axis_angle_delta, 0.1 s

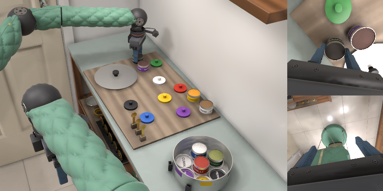R 348 -99 261, 0 0 -100, 0 -100 0, 110. L 911 566 45, 0 0 -100, -70 -72 0, 53. Base. Camera 283 -725 975, 35 69 -63, 89 -45 1

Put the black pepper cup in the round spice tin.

right position: 0.0 0.0 0.0
left position: 0.0 0.0 0.5; rotation: 0.88 -0.45 0.19 0.1; gripper: 4.3
base: 0.0 0.0 0.0
